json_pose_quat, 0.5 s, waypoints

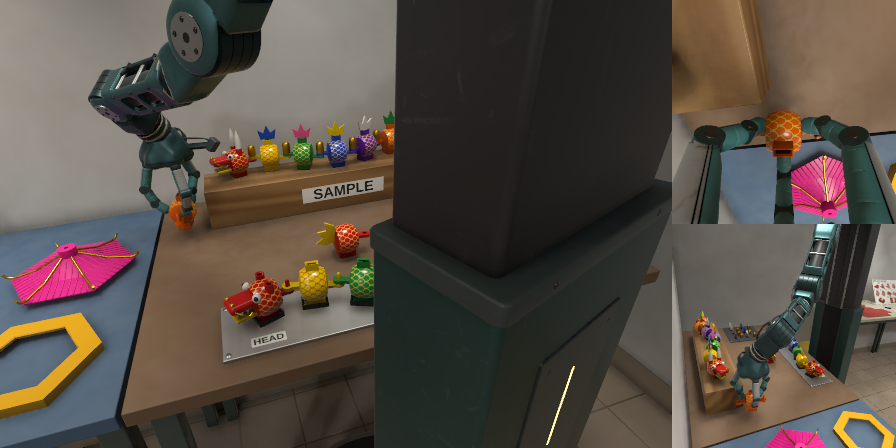R 537 132 858, 0 0 -100, -57 82 0, 44, tips 0 -32 152, 27 15 152, -25 15 152. Base. Camera -253 267 1187, 74 -48 -47, -57 -82 -5
{"arm": {"position": [0.537, 0.132, 0.858], "rotation": [0.000, -0.297, 0.955, 0.000], "gripper": 0.044, "thumb": [0.000, -0.032, 0.152], "index": [0.027, 0.015, 0.152], "middle": [-0.025, 0.015, 0.152]}, "base": [0.000, 0.000, 0.000]}

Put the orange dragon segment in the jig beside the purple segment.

{"arm": {"position": [0.536, 0.131, 0.935], "rotation": [-0.001, -0.297, 0.955, 0.000], "gripper": 0.029, "thumb": [0.000, -0.023, 0.150], "index": [0.016, 0.007, 0.148], "middle": [-0.016, 0.009, 0.148]}}
